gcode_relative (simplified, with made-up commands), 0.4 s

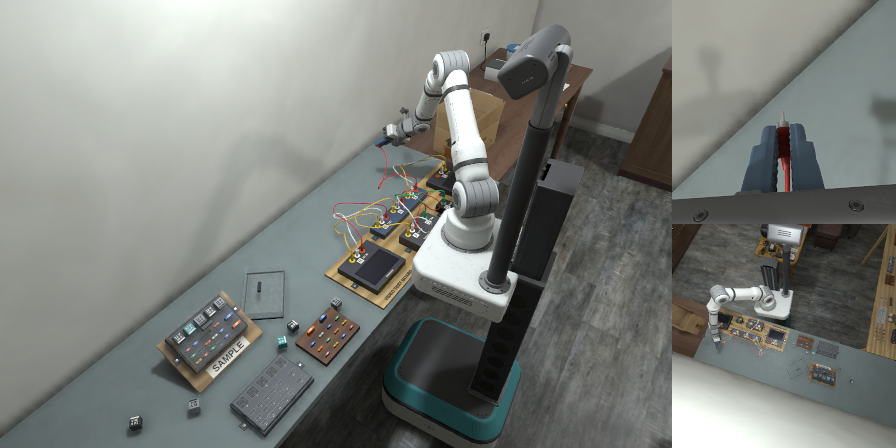R 568 -370 183, 76 7 -65, -42 -70 -57, 9. Base. Camera -178 1125 1279, 40 -61 -68, -85 -52 -4

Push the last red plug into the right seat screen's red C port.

G91 G1 X-26.6 Y-38.1 Z18.2 A10.1 B0.1 C-12.6 S0.4
